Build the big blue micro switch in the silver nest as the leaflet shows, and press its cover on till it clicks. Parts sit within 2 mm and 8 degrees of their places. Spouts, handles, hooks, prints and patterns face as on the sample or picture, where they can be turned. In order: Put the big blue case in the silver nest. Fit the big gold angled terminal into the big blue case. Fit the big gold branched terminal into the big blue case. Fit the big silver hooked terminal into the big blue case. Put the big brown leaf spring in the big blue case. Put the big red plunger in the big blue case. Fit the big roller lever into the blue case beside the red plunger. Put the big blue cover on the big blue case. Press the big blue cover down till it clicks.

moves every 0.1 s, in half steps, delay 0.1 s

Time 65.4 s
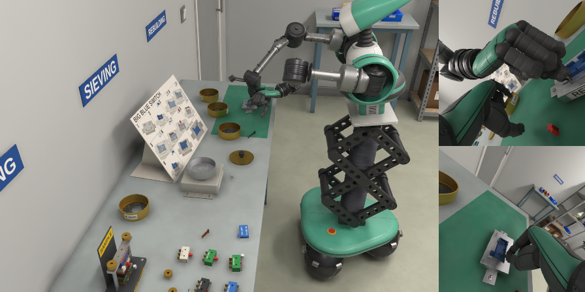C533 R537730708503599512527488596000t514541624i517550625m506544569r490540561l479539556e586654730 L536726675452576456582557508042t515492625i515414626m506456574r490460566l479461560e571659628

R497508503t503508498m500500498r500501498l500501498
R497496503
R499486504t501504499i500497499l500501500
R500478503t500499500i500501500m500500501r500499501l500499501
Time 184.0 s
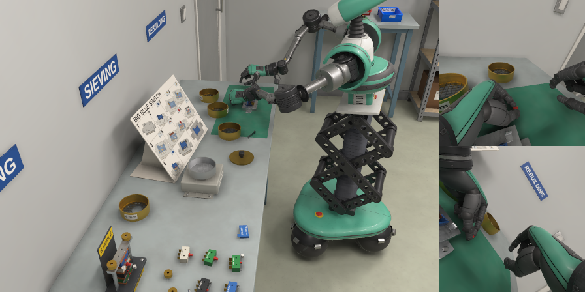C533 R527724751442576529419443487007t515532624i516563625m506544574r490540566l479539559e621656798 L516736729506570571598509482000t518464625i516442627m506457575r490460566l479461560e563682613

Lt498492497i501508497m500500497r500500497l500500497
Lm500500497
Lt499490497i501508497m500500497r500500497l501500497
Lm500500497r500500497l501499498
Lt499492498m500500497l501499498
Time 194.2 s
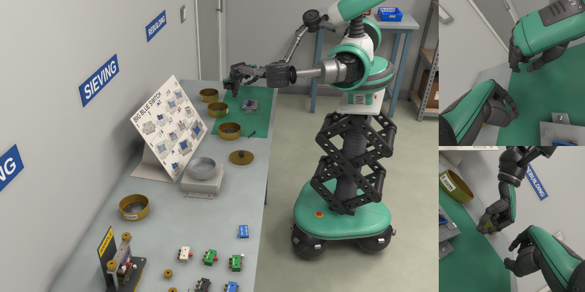C533 R527724751442576529419443487007t515532624i516563625m506544574r490540566l479539559e621656798 L512730732499600505533505406000t516462624i516445625m507456568r490459560l478460555e555664633

L503502503495524530500e500486500
L504502501497522531500
L504502501498520533500
L504504498498520533500
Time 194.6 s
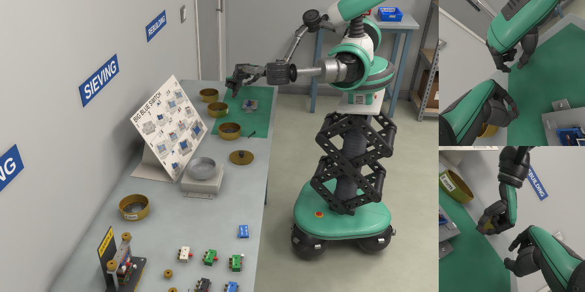C533 R527724751442576529419443487007t515532624i516563625m506544574r490540566l479539559e621656798 L512731732477597503515506401000t516462624i516445625m507456568r490459560l478460555e555662632

L503506500500518534500
L503506500500518534500
L504508498501516535500
L504508498503514537500
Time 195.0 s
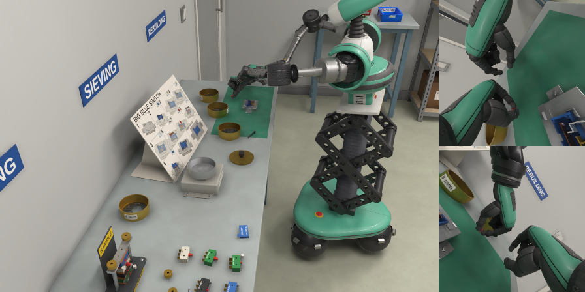C533 R527724751442576529419443487007t515532624i516563625m506544574r490540566l479539559e621656798 L511731732455589507500508400000t516462624i516445625m507456568r490459560l478460555e555662630

L503508500503512537500
L501506498504508535500
L501506498504506532500
L501506498503504527500
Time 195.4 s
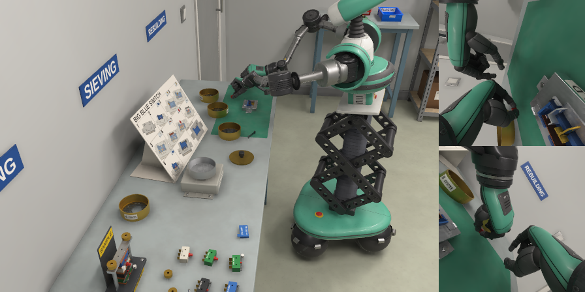C533 R527724751442576529419443487007t515532624i516563625m506544574r490540566l479539559e621656798 L511733732434574513491509401000t517462624i516445625m507456568r490459560l478460555e557670625

L500504500502502520500
hold
hold
L498498499502500501500
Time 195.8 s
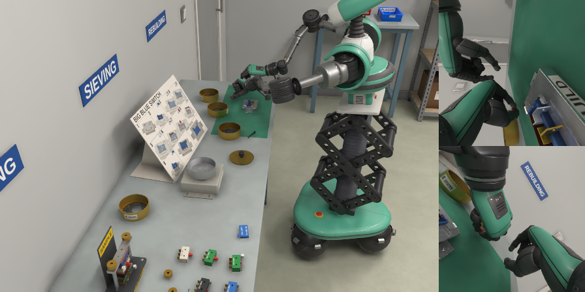C533 R527724751442576529419443487007t515532624i516563625m506544574r490540566l479539559e621656798 L510733732427566514489509401000t517462624i516445625m507456568r490459560l478460555e558676623

hold
L500500500
hold
L502504501
L500508500
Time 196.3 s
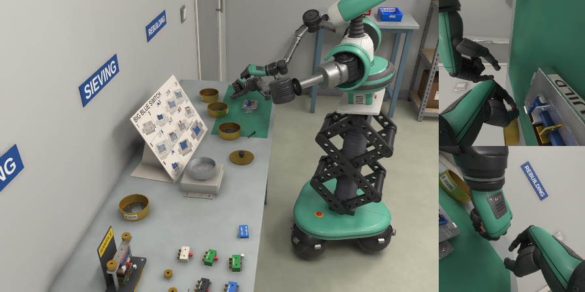C533 R527724751442576529419443487007t515532624i516563625m506544574r490540566l479539559e621656798 L510733732426566515489509401000t517462624i516445625m507456568r490459560l478460555e558677623

L500510500
L500508500
hold
hold
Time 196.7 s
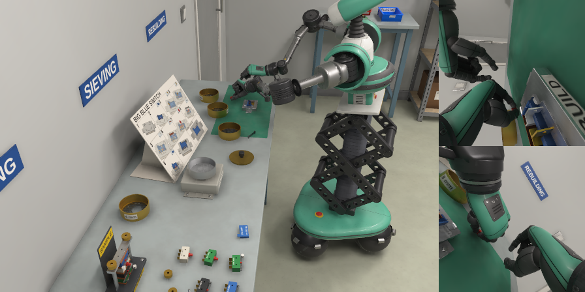C533 R527724751442576529419443487007t515532624i516563625m506544574r490540566l479539559e621656798 L510735732426566515489509401000t517462624i516445625m507456568r490459560l478460555e558678623

L501500498
hold
hold
L502500501
hold
L500502500
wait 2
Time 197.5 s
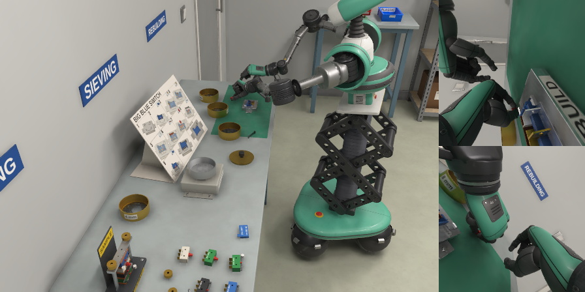C533 R527724751442576529419443487007t515532624i516563625m506544574r490540566l479539559e621656798 L510735732426566515489509401000t516462624i516444625m507456568r490459560l478460555e558678623

hold
L500502500
hold
L500502500
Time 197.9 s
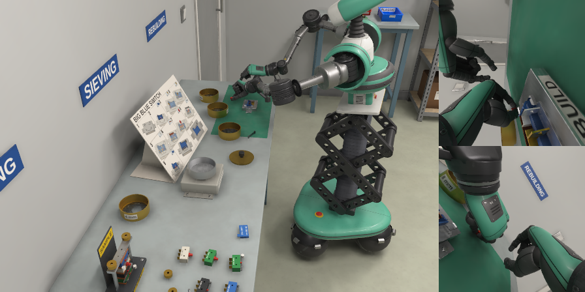C533 R527724751442576529419443487007t515532624i516563625m506544574r490540566l479539559e621656798 L510736732426566515489509401000t516462624i516444625m507456568r490459560l478460555e559678623

hold
hold
hold
L500504500
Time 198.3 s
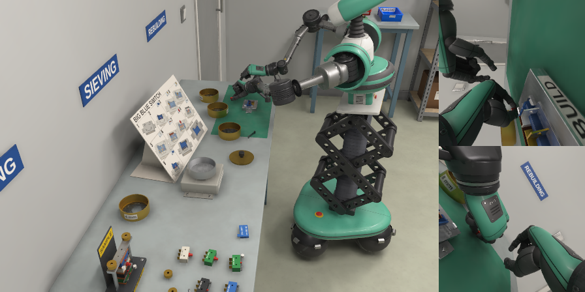C533 R527724751442576529419443487007t515532624i516563625m506544574r490540566l479539559e621656798 L510736732426566515489509401000t516462624i516444625m507456568r490459560l478460555e559678623

Lt501497499i500502500m500500501
Lt501498500r500500501
Lm500500501l500500501
Lt500499500m500500501r500500501
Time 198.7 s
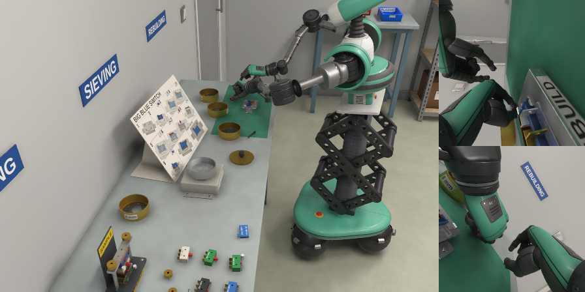C533 R527724751442576529419443487007t515532624i516563625m506544574r490540566l479539559e621656798 L510736732426566515489509401000t515461624i516445625m507456568r490459560l478460555e559679623

Lt501499500i500501500m500500502r500500501
Lr500500501l501500501
hold
Lt501502500i500498500m500500501r500500502l501500501
Lt501507500i499493500m500500503r500500502l500500502
Lt501510500i499490500m500500504r500501503l500501503
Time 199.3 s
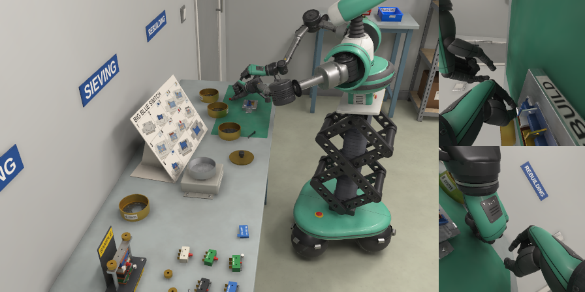C533 R527724751442576529419443487007t515532624i516563625m506544574r490540566l479539559e621656798 L510736732426566515489509401000t514460624i516446625m507456571r490459563l479460557e559679623

Lt501510501m500500502r500500502
Lt502509501m500500501r500500502
Lt502507501r500500501
L498500499t503507501
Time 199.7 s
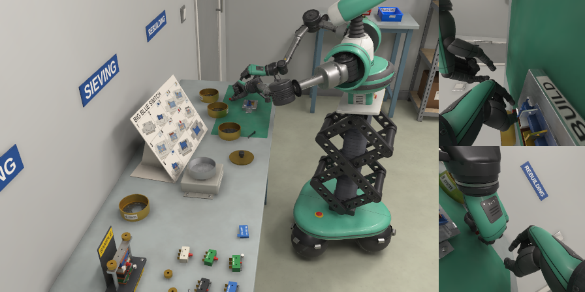C533 R527724751442576529419443487007t515532624i516563625m506544574r490540566l479539559e621656798 L510736732426566515489509401007t513468624i515437625m507456574r490459565l478461559e559679623

hold
Lt504505501
hold
hold
L500496500497502492500t504503501
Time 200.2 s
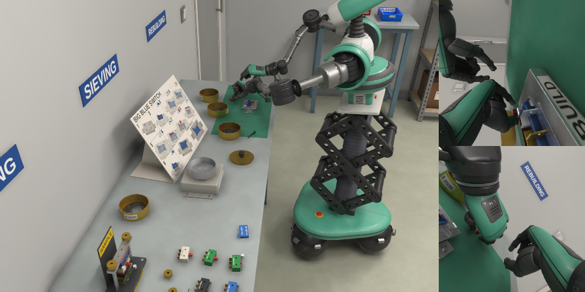C533 R527724751442576529419443487007t515532624i516563625m506544574r490540566l479539559e621656798 L510736732426566515489509401011t514472624i515436625m507456574r490459566l478461560e558679623

L499490502496504483500
L496484502494504474500t505502501
L494482500492506469500e484406534
L496484502492506472500t500499500e488400542
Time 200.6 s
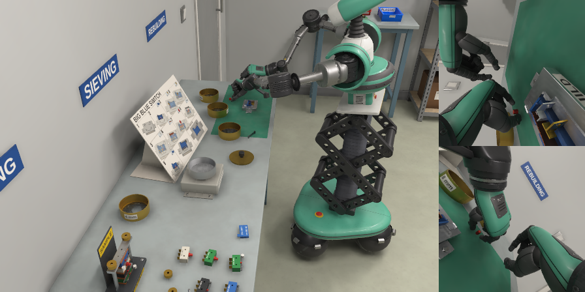C533 R527724751442576529419443487007t515532624i516563625m506544574r490540566l479539559e621656798 L510734732436576514487507401013t518474625i515436625m507456574r490459566l478461560e557671625

L494486500494502476500t497497499e495410543
L496494499494502479500e499430541
L490490499494500482500
L487492500494500479500t499499500
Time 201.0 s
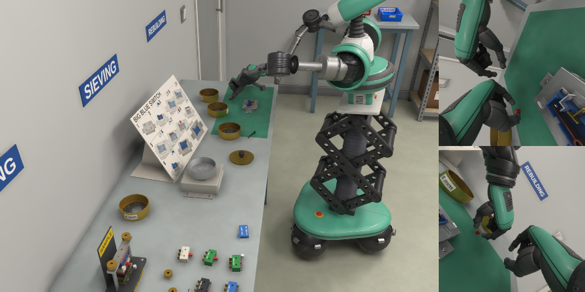C533 R527724751442576529419443487007t515532624i516563625m506544574r490540566l479539559e621656798 L510733732450586512485505401010t516471624i515436625m507456574r490459566l478461560e555653633

L487490502494502471500
L489494501492504464500
L487494500492506464500
L487496502492506464500
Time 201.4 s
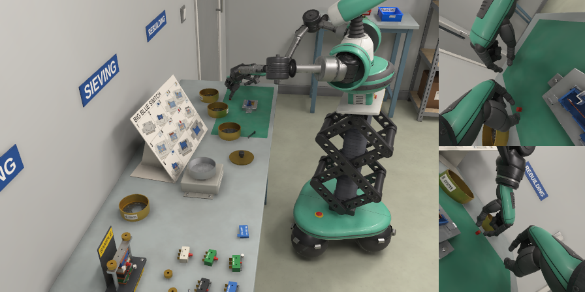C533 R527724751442576529419443487007t515532624i516563625m506544574r490540566l479539559e621656798 L508731732469595508484503401010t515471624i515436625m507456574r490459566l478461560e554658636

L487500502490506462500
L489500504490506468500
L490500502494504476500
L494500500496502486500e501504533
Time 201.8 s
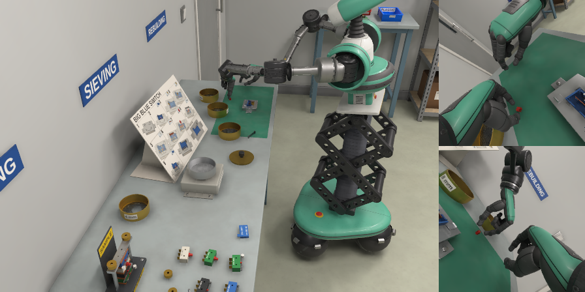C533 R527724751442576529419443487007t515532624i516563625m506544574r490540566l479539559e621656798 L506731733493600503480502402010t515471624i515436625m507456574r490459566l478461560e553665645

hold
L500498500500500500500
hold
hold
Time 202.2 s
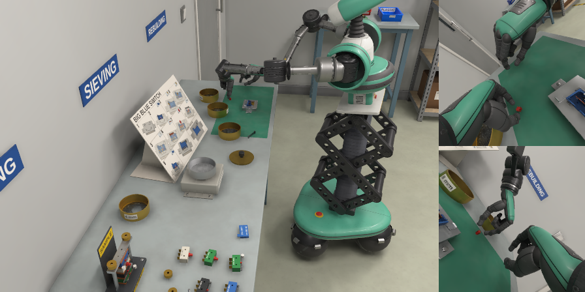C533 R527724751442576529419443487007t515532624i516563625m506544574r490540566l479539559e621656798 L506731733498600502479502402010t515471624i515436625m507456574r490459566l478461560e553666649

L503504500t500498500i500501500
L507508501t500500501i500499500
L507512501t500498500i500501500
L503514500t500499500i500499500
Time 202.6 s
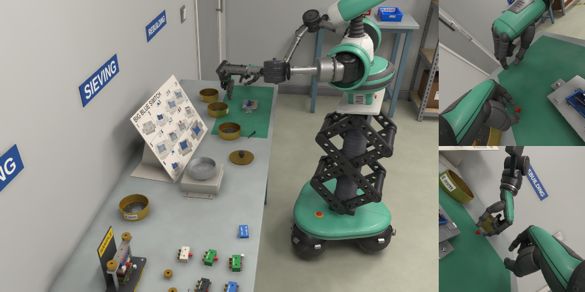C533 R527724751442576529419443487007t515532624i516563625m506544574r490540566l479539559e621656798 L507732733498600502479502402009t515470625i516436625m507456574r490459566l478461560e553666648

L500512500i500501500
L500508500
L500504500
hold
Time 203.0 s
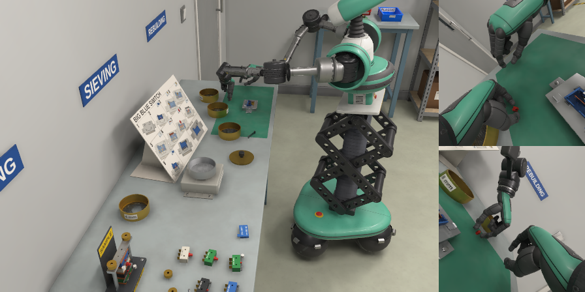C533 R527724751442576529419443487007t515532624i516563625m506544574r490540566l479539559e621656798 L507734733498600502479502402008t515469624i516437625m507456574r490459566l478461560e554667649

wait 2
L499500502t500497500i500502500
Lt500495500i500504500
L500500500t500495500
Lt500495500i500504500
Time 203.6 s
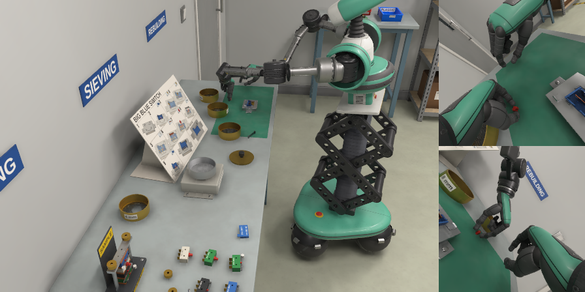C533 R527724751442576529419443487007t515532624i516563625m506544574r490540566l479539559e621656798 L507735733498600502479502402004t515467624i516439625m507456574r490459566l478461560e554668649

Lt500495500i501504500
Lt500497499i500503499
Lt501493497i501507497m500500497r500500498l500500498
Lr500500497l501500497
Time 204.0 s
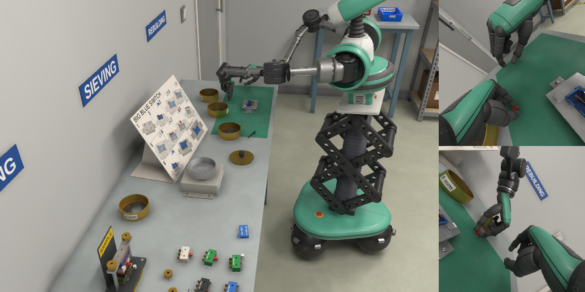C533 R527724751442576529419443487007t515532624i516563625m506544574r490540566l479539559e621656798 L507735733497600502479502402000t515464625i516441626m507456574r490459566l478461560e554668649

Lt501492498i501507498m500500497
Lm500500497r500500497l501499497
Lm500500497r500500497
Lm500500497l500500498
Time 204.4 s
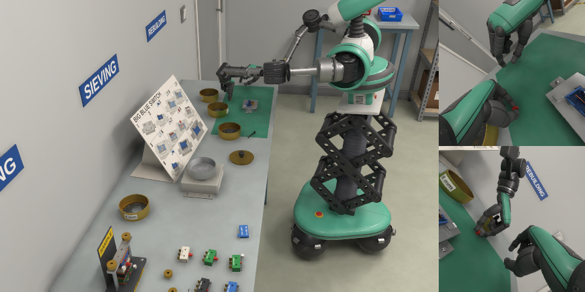C533 R527724751442576529419443487007t515532624i516563625m506544574r490540566l479539559e621656798 L507735733498600502479502402000t515463624i516442625m507456570r490460563l479461556e554668649

Li501508498m500500497r500500497l500500498
hold
L500496500m500500497r500499498l500499498
L500492500
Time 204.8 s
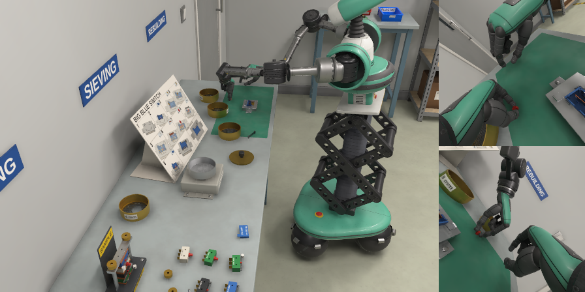C533 R527724751442576529419443487007t515532624i516563625m506544574r490540566l479539559e621656798 L507735733498600502479502402000t515463625i516442626m507456567r490460559l479460553e554668649

L500488500
L500484500r500499499l500499499
L500480500
L500476500
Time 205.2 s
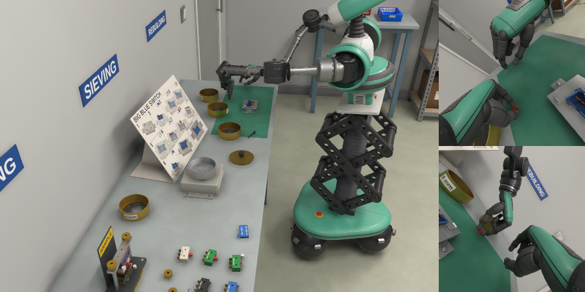C533 R527724751442576529419443487007t515532624i516563625m506544574r490540566l479539559e621656798 L507732733498600502479502402000t515464625i516442626m507456565r490458558l478459552e553667649

L501474498
L501476498
L500484500
hold
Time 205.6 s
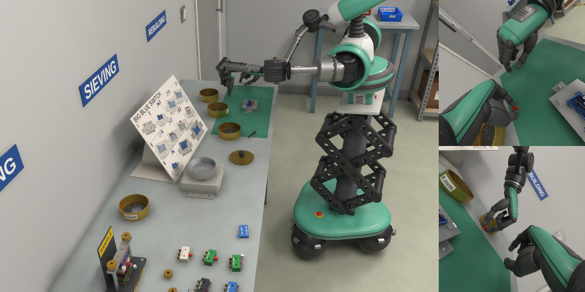C533 R527724751442576529419443487007t515532624i516563625m506544574r490540566l479539559e621656798 L507727733497600502479502402000t515464625i516442626m507456565r490458558l478459552e553665647

hold
L502500501
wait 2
R512502495500510500500 L509492492
R528504489500524500500 L520484483
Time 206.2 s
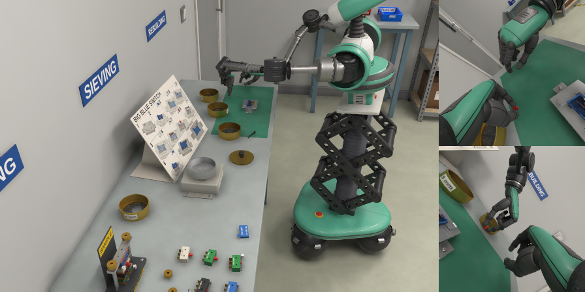C533 R527724751442576529419443487007t515532624i516563625m506544574r490540566l479539559e621656798 L507727733498600502479502402000t515464625i516442626m507456565r490458558l478459552e553664648

R544508482500538500500 L535478472500498500500e503470447
R555510479500550500500e458528454 L548478459e508466433
R562512477500556500500e454536442 L563480448500498500500e513466417
R562514477501556498500e457544439 L571482442500496500500
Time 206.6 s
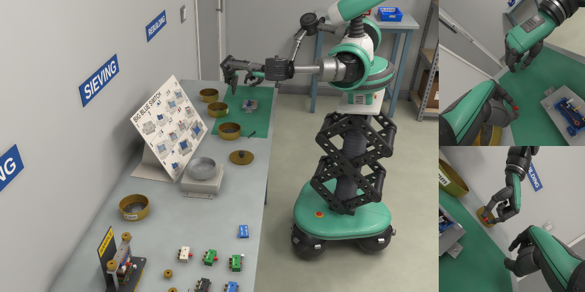C533 R536725749450576542418443507007t515532624i516563625m506544574r490540566l479539559e616660792 L513724728497600502480501402000t515464625i516442626m507456565r490458558l478459552e554659638

R553510482501546498500e468540449 L568490445
R540508487501534498500 L559500453498498499500
R521504494501520498500 L540512469
L524518484
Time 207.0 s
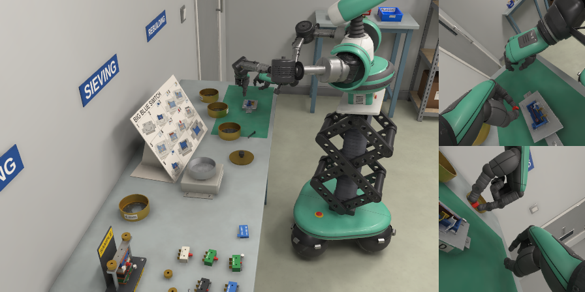C533 R547727746467576556424443532007t515532624i516563625m506544574r490540566l479539559e609667783 L527722716497600502483501402000t515464625i516442626m507456565r490458558l478459552e558655621

L511514493
hold
hold
L497508497498498496500
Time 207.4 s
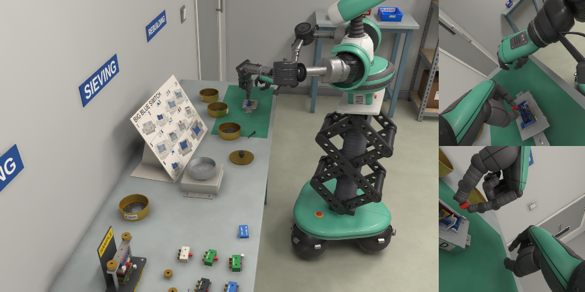C533 R548728746469576558425443535007t515532624i516563625m506544574r490540566l479539559e609669782 L530724714497600501483501402000t515464625i516442626m507456565r490458558l478459552e559655618

L494516495499496492500
L494520495
L497516497
L500508500
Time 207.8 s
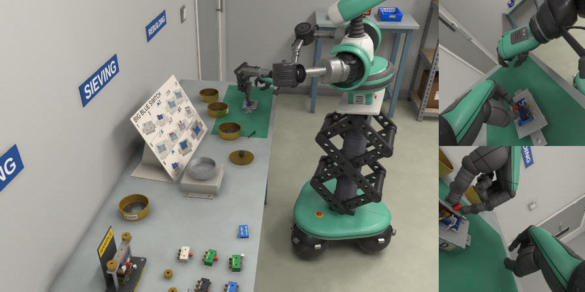C533 R548728745469576558425443535007t515532624i516563625m506544574r490540566l479539559e608668782 L529728713501600501484501401000t515464625i516442626m507456565r490458558l478459552e559657619

hold
hold
L503500500
L506500500
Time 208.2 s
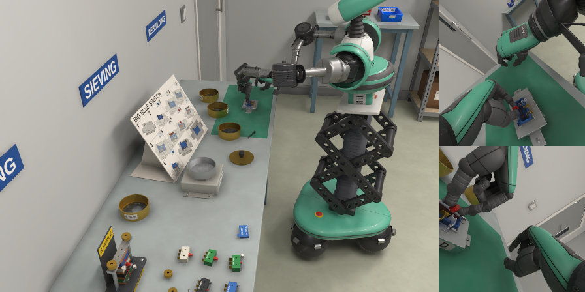C533 R548727745469576558425443535007t515532624i516563625m506544574r490540566l479539559e608668782 L529728713501600501484501401000t515464625i516442626m507456565r490458558l478459552e559658619

hold
L503502500
L500504500
L500504500
